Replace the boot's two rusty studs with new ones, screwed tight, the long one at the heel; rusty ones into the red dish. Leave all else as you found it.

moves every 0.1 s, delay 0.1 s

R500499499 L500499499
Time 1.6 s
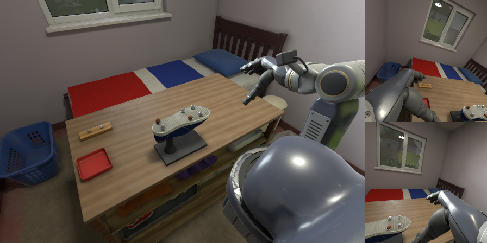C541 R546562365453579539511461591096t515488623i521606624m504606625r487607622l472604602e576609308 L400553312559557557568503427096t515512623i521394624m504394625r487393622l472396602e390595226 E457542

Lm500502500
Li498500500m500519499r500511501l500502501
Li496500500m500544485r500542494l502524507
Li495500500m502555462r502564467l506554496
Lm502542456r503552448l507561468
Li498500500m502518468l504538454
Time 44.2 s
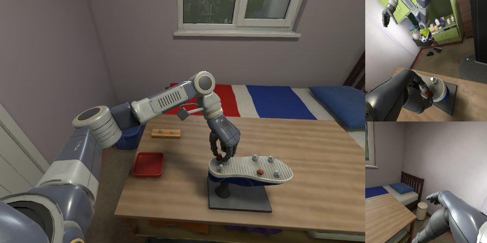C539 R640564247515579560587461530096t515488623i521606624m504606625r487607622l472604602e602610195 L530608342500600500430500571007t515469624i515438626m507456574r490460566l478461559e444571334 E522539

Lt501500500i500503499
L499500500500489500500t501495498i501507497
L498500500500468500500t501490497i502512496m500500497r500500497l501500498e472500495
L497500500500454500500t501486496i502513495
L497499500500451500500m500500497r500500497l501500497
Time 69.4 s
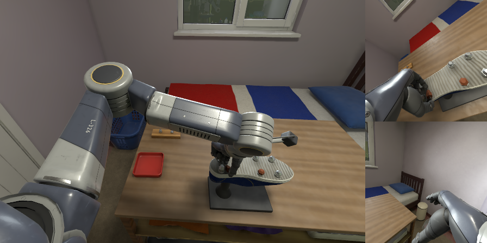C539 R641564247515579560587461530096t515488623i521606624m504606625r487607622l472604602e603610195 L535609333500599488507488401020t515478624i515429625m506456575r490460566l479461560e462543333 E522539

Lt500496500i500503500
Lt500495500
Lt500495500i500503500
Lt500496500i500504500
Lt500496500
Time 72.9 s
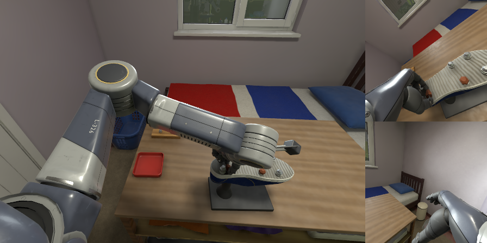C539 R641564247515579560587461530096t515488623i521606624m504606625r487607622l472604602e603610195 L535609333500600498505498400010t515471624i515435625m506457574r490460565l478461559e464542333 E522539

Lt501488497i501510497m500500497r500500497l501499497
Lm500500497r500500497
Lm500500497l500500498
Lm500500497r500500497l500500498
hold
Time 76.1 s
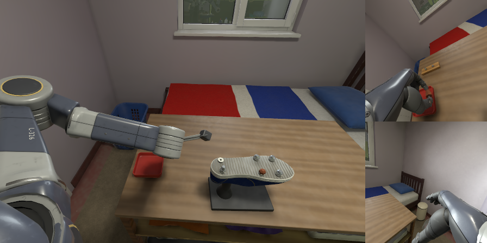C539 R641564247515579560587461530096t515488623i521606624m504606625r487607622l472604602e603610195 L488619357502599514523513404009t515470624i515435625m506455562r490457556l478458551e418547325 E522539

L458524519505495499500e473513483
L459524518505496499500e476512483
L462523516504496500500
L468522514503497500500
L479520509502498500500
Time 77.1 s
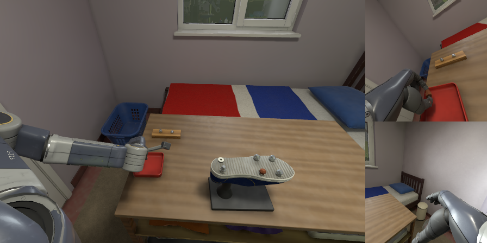C539 R641563247515579560587461530096t515488623i521606624m504606625r487607622l472604602e603610195 L459640371501597525533523408009t515470624i515435625m506455562r490457556l478458551e401558313 E522539

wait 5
L500499500
hold
hold
L500500499
hold
L500501499
L500507499
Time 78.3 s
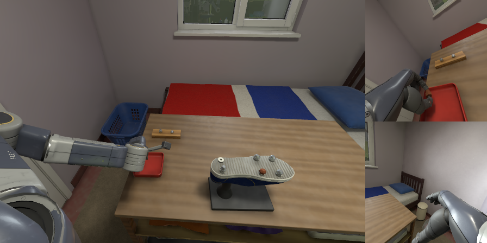C539 R641563247515579560587461530096t515488623i521606624m504606625r487607622l472604602e603610195 L459639371501597525533523408009t515470624i515435625m506455562r490457556l478458551e402558314 E522539

L500515499
L500520499
L500521498e504516503
L500517498e504511503
L500511499t501492498i501508498
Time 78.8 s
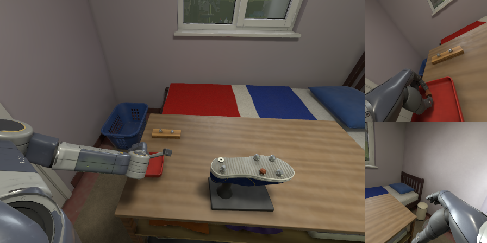C539 R641563247515579560587461530096t515488623i521606624m504606625r487607622l472604602e603610195 L460649371501597525533523408009t515470624i515435625m506455562r490457556l478458551e403565314 E522539

L500505499t500497499i500503499
Lt500501500i500499500
Lt500502500i500498500
Lt500503500i500497500
Lt500504500i500496500
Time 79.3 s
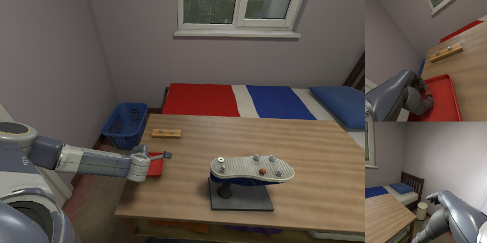C539 R641563247515579560587461530096t515488623i521606624m504606625r487607622l472604602e603610195 L460651371501597525533523408013t514472624i515433625m506455562r490457556l478458551e403567315 E522539

Lt500506500i500495500m500501505r500500503l500502503
Lm500501506r500501503l500501503
Lt501504500m500500506r500502507l501502506
Lm500500506r500501504l501501503
Lt501503500m500500506
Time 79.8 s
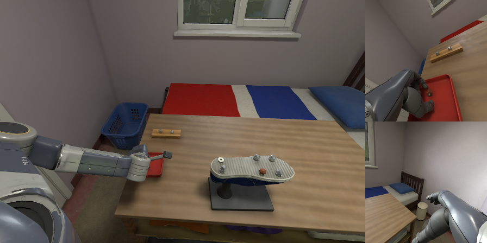C539 R641563247515579560587461530096t515488623i521606624m504606625r487607622l472604602e603610195 L460651371501597525533523408020t515477624i515428625m506456569r490459561l478460555e403567315 E522539

Lt500503501m500500502r500500502l500500502
Lm500500502
Lr500500502
Lm500500502r500500502l500500502
L499499499t500497500i500503500r500501502l501501502
L499491500t500495500i500504500
L500481503
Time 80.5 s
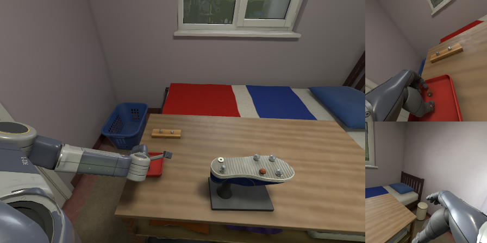C539 R641563247515579560587461530096t515488623i521606624m504606625r487607622l472604602e603610195 L460651371501597524533523408021t515478625i515428625m506457574r490459565l478461559e403567315 E522539

L502475512498499500500t500499500i500500501e503480505
L505474523496497500500t500495499i500504499m500500499l500500499e511477510
L508479535495496500500t500499500i500503500m499500500l500499500e518483515
L510486543494496500500t500496499i500504499e523490518
L512490547493495500500t500501500i500500501m500500501e529495521
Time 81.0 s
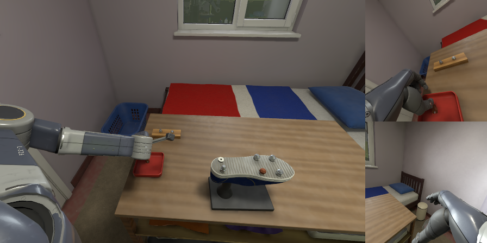C539 R641563247515579560587461530096t515488623i521606624m504606625r487607622l472604602e604609195 L462638383500598518537517409012t515472624i515433625m506457574r490460566l479461559e410556321 E522539

L512492548492495499500e532499521
L511494547492495499500l500501500e534506520
L510494546493495500500i500501500e538508519
L508496542495495500500
L507500536496496500500
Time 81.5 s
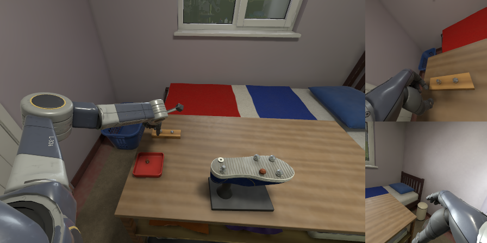C539 R641563247515579560587461530096t515488623i521606624m504606625r487607622l472604602e603610195 L468635406500600505545504411013t515473624i515433626m506457574r490460566l478461560e425558329 E522539

L504507523
L501511512499498500500
L498508504
L498502500
hold
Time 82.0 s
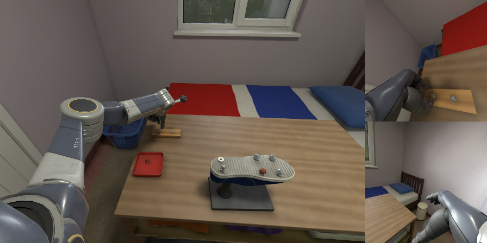C539 R641563246515579560587461530096t515488623i521606624m504606625r487607622l472604602e603609195 L471638418500600499549499413013t515473624i515433626m506457574r490460566l478461560e438564333 E522539

hold
hold
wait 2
L498506499500501500500
L497514499500502500500
L497518499500502500500
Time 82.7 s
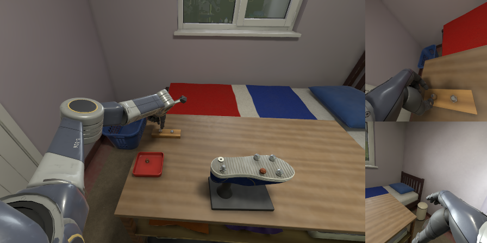C539 R641563247515579560587461530096t515488623i521606624m504606625r487607622l472604602e603609195 L470639418500600500548500412013t515473624i515433626m506457574r490460566l478461560e437565333 E522539

L498517500e505508500
L499513500
L500509499
hold
L500501499
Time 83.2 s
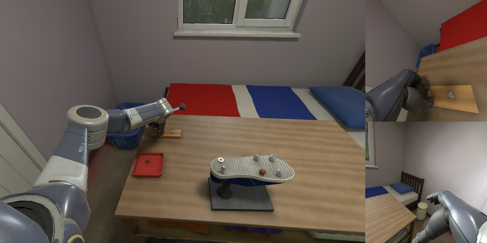C539 R641564247515579560587461530096t515488623i521606624m504606625r487607622l472604602e603610195 L470648418500600500547500412013t515473624i515434626m506457574r490460566l478461560e439570333 E522539

Lt500497501i500505500
Lt500496501i500506500
Lt500495500i500506500
Lt500494499i501508499
Lt500498499i501508499
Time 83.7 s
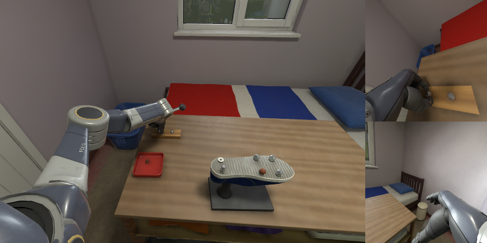C539 R641563247515579560587461530096t515488623i521606624m504606625r487607622l472604602e603610195 L470648418500600500547500412008t515470625i515437626m506457574r490460566l478461560e439570333 E522539

Li501507500
Lt500496499i501505498
Lt501490498i502509497m500500497r500499498l501499498
Lt501485496i502513495r500500497
Lm500500497l501499497
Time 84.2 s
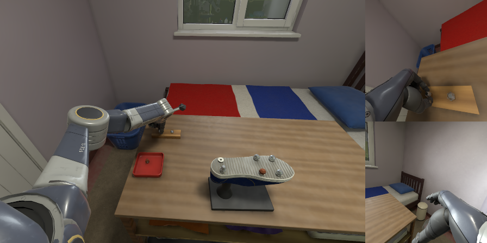C539 R641563247515579560587461530096t515488623i521606624m504606625r487607622l472604602e603610195 L470648418500600500547500412005t515468624i516441626m506457574r490460565l478461559e439570333 E522539

Lt501486496i502514495m500500497r500500497
Lt502486496m500500497r500500497l501500498
Lm500500497l500500498
Lm500500497r500500497l500500498
hold
Lm500500497r500499497l500499498
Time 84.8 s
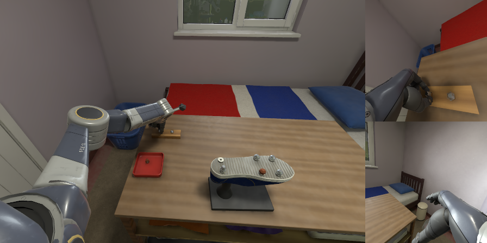C539 R641563247515579560587461530096t515488623i521606624m504606625r487607622l472604602e603610195 L470648418500600500547500412004t515467624i516441626m507456568r490460560l479460555e439570333 E522539

L499499498
L499496498m500500497r500499498l500499498
L499492499
L500489500
L500486499m500499498r500499499l500499499
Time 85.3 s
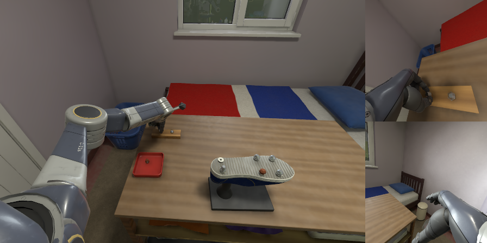C539 R641563247515579560587461530096t515488623i521606624m504606625r487607622l472604602e603610195 L470646418500600500547500412003t515467624i516442626m507456564r490459557l478459552e438569333 E522539

L501484496
L506481490500499500500
Re500500500 L511479484500498500500r499498499e497483500
L518478476500497500500e497481500
L523478469500496500500e499481499
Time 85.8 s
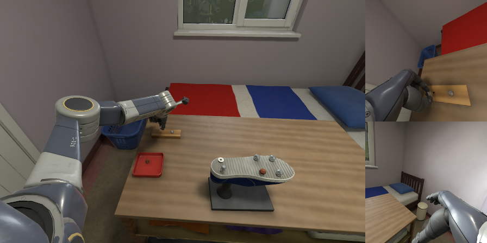C539 R641563247515579560587461530096t515488623i521606624m504606625r487607622l472604602e603610195 L474636413500600500549500413004t515467624i516442626m507455562r490457556l478458551e436563333 E522539

L527478465500495500500e503483500
L529478462499494500500e508484501
L530478462499494500500e513484502
L530478461500494500500e515486502
L530478461500494500500e517488502
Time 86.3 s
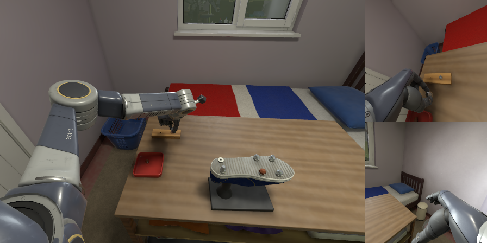C539 R641564247515579560587461530096t515488623i521606624m504606625r487607622l472604602e603610195 L491623391500600501558501419004t515467624i516442626m507455562r490457556l478458551e439551333 E522539

L530478461499494500500e520489502
L530478461499494500500e523490502
L530478461499493500500e525490501
L530478461499493500500e527490500
L530478461499494500500
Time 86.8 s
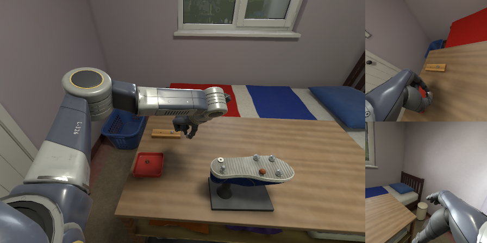C539 R641563247515579560587461530096t515488623i521606624m504606625r487607622l472604602e603610195 L506612372500600500567500426004t515467624i516442626m507455562r490457556l478458551e448546334 E522539

L529478461500494500500e531487497
L529479462500494500500e533480493
L527480464499495500500e532486493
L525481466499495500500e530487491
L522486470499496500500e527486490
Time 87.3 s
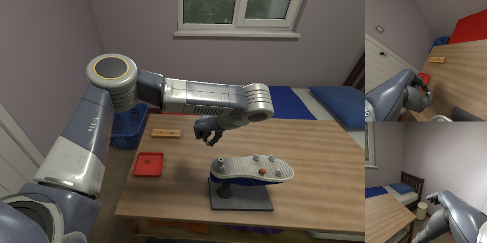C539 R641563247515579560587461530096t515488623i521606624m504606625r487607622l472604602e602610195 L522601352500600500574500433004t515467624i516442626m507455562r490457556l478458551e464538332 E522539

L519492475500497500500e523492492
L512502483e516501496
L505509491
L501507497
L499502499
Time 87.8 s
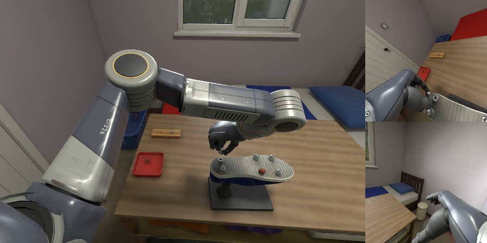C539 R640563247515579560587461530096t515488623i521606624m504606625r487607622l472604602e603610195 L530600342499600500577501436004t515467624i516442626m507455562r490457556l478458551e475536328 E522539

hold
hold
L499500499500499499500
hold
L498500500500500500500
hold
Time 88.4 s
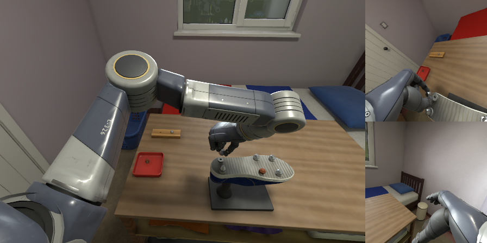C539 R640563247515579560587461530096t515488623i521606624m504606625r487607622l472604602e603609195 L530601342500600500577500437004t515467624i516442626m507455562r490457556l478458551e475536329 E522539

Lt503486496i502512496
hold
hold
hold
hold
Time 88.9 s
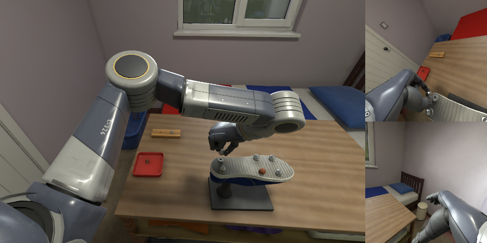C539 R640563247515579560587461530096t515488623i521606624m504606625r487607622l472604602e603610195 L530601342500600500577500437004t516467624i516441626m507455562r490457556l478458551e475536329 E522539

hold
hold
L499504498
L499509497
L499512498e503503500
L499512498e504500499
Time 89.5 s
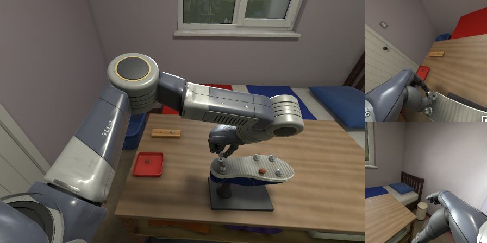C539 R640563247515579560587461530096t515488623i521606624m504606625r487607622l472604602e603609195 L530604342500600500577500437004t516467624i516441626m507455562r490457556l478458551e476537329 E522539

L499509498e504497498
L499506499e503497498
L499504500t500487496i502513496e501498499
L499504500499505500500
L499504500499524500500
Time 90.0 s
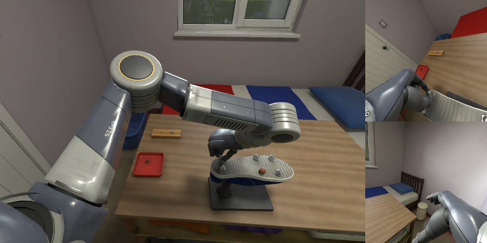C539 R641564247515579560587461530096t515488623i521606624m504606625r487607622l472604602e603610195 L530607342499600500575501434002t516466624i516442626m507455562r490457556l478458551e477536329 E522539

L499503500499543500500
L498503500500552499500
L498504500500554499500e450509510
L499504500499554500500e445519510
L499503500499554500500t500492497i501509497m500500501r500500501e445515503
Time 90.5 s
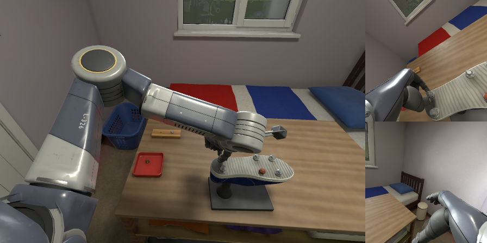C539 R641564247515579560587461530096t515488623i521606624m504606625r487607622l472604602e603610195 L530607342500600500494500400002t516466624i516442626m507455562r490457556l478458551e454537332 E522539

L499503499500552500500t500493498i501508498m500501503r500501502l501501502
L499503499500550500500e453512495
L498503498500546499500m500501503r500501503l501501502
L498503499500540499500t501492498i502510497
L499503499500538499500t501491498i502512496m500500501r500500501
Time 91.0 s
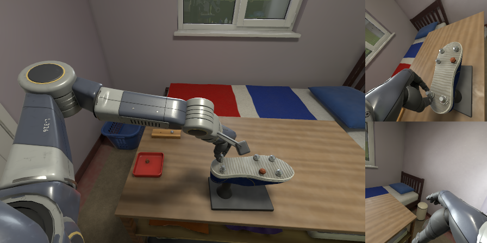C539 R641563247515579560587461530096t515488623i521606624m504606625r487607622l472604602e603610195 L530607342500600500419500441002t516466624i515440626m507456566r490458559l479459553e431543330 E522539

L499503499500537500500
L498503499500537500500t501489496i502513495m500499499r500500499l500500499
L498503499499538500500e503546505
L498503499499542500500m500499498r500499498l500499498e513555506
L498503499500547500500
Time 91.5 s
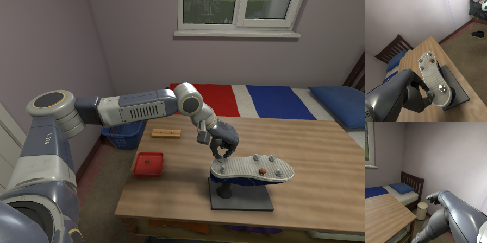C539 R641563247515579560587461530096t515488623i521606624m504606625r487607622l472604602e603610195 L531607342500600500400500501002t516466624i516442626m507455565r490458558l478459553e428558331 E522539

L498503499500551500500
L498502498500552501500
L498501498500536500500t501491498i502511497
L498500499500515500500
L497499499
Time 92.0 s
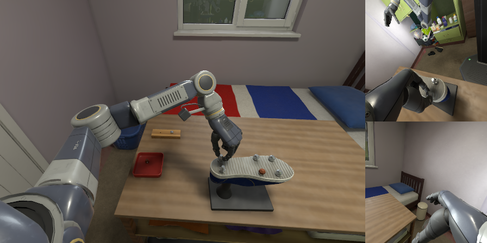C539 R640564247515579560587461530096t515488623i521606624m504606625r487607622l472604602e602610195 L531607342501600500429501570003t516467624i516442626m507455564r490457557l478458552e444570334 E522539

Le502497501
Lt501488497i502511496
Lt501487496i502513495
hold
hold
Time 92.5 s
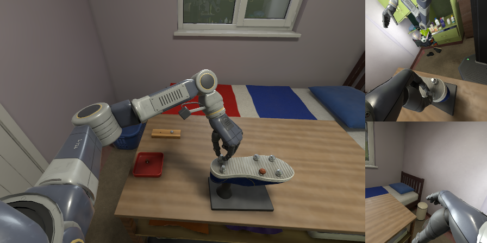C539 R641563247515579560587461530096t515488623i521606624m504606625r487607622l472604602e603610195 L531606341500600500430500571003t515466624i516442626m507455564r490457557l478458552e445569335 E522539

hold
Lt501492498i501508498m500500499r500500499
Lt500499500i500501500m500500499r500500499
L498500500500499500500t500501500i500499500m500500501r500500501
L498500500500495500500t500503500i500498500m500500501r500500501
L498501500500477500500t500504500i500497500e480499497
L498501500500459500500t500506500i499494499m500500501r500501501l500501501
L497500500500452500500i499493499m500502504r500500502l500500503
L498500499500452499500i499494499m500501504r500503504l501502505e470484492
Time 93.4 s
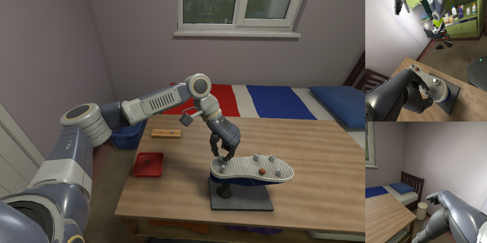C539 R640563247515579560587461530096t515488623i521606624m504606625r487607622l472604602e602610195 L530607342499600500410499544010t515471625i515437626m507455565r490457557l478458552e436568333 E522539

L499500499500455499500i500498500m500503505r500503504l500501503
L500500499500458499500m499502504r500502504
L500501499500459500500m499501503l501501503
L499501499500459500500i500501500m500500502r500500502e508480502
L499500499500459499500m500499502r500500502
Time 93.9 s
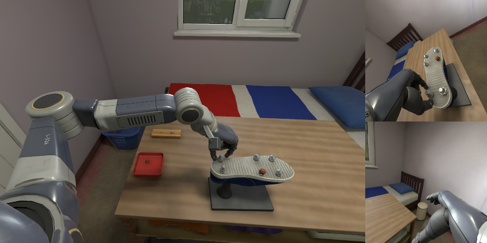C539 R641563247515579560587461530096t515488623i521606624m504606625r487607622l472604602e603610195 L530608342499600500407499463013t515474624i515432625m506459571r490460563l478460556e427557330 E522539

L499500499500457500500r500500502l500500502
L499500500500453500500l500500501
L500500500500450500500m500499501r500499501e548490509
L500500500500448500500m500499501
L499501500500447500500m500499501e555499503
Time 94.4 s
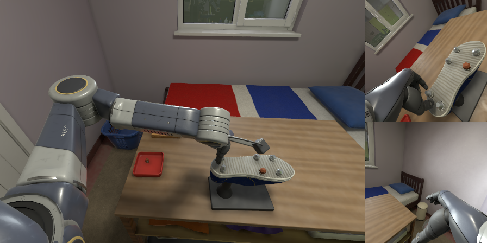C539 R641563247515579560587461530096t515488623i521606624m504606625r487607622l472604602e603610195 L530608342500600500475500403014t515474624i515432625m506457573r490460566l479461559e450550335 E522539

L498502498500447501500m500499501e555491497
L498500498500448501500e552474490
L498499498499448501500e548467484
L498499499500459500500e535475485
L499498499500480500500
